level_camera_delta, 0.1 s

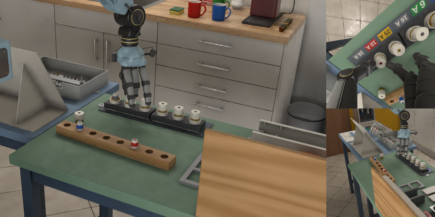R -84 660 1525, 3 100 -6, 42 -7 -91, 25, tips 0 -25 175, 30 95 176, 0 24 178, -30 94 176. Camera 742, 2 43 90, 100 -5 0

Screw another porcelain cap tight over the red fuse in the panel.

R489480493500491500501t500499500i500500500m500500500r500500500
